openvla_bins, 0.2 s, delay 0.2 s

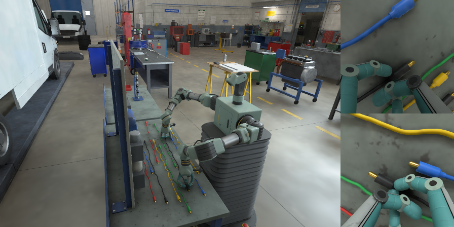R -43 216 1854, -3 77 64, 6 64 -77, 15, tips 0 28 103, 9 -2 132, -9 -2 133. L 109 467 1307, 7 99 7, 23 5 -97, 28, tips 0 -28 102, 16 -9 133, -16 -9 133. Base. Camera 973, 1 -91 -42

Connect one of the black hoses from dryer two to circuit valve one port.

128 128 128 128 128 128 30 128 128 128 128 128 128 128 128 128 128 128 128 128 128 128 7 128 128 128 119 133 122 137 133 122 128 128 128
